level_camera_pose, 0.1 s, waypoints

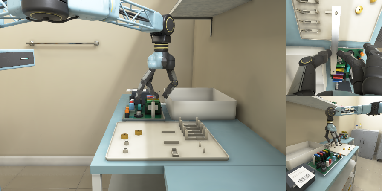R 74 192 981, 1 100 0, -100 1 0, 13, tips 0 -19 175, 30 97 175, 0 17 177, -30 96 176. Camera 321, 0 20 98, 100 0 0
R519548495501600500400501500013t500500500i500500500m500500500r500500500

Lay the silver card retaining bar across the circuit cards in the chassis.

R514544515501600500400501499000t500525488i500498501m500461478r500499500
